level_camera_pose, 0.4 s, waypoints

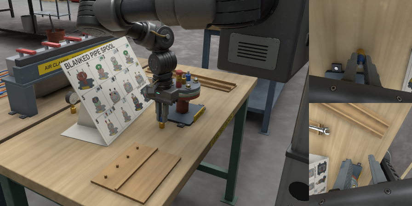R 234 223 1307, 0 100 0, 100 0 6, 32. L 27 501 940, 0 100 0, -78 0 62, 15. Base. Camera 541, 0 42 91, 100 0 0
R559556577500600500600500506032 L507625485500600500422500562015 B500500500

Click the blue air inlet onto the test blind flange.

L507584485500600500422500562000
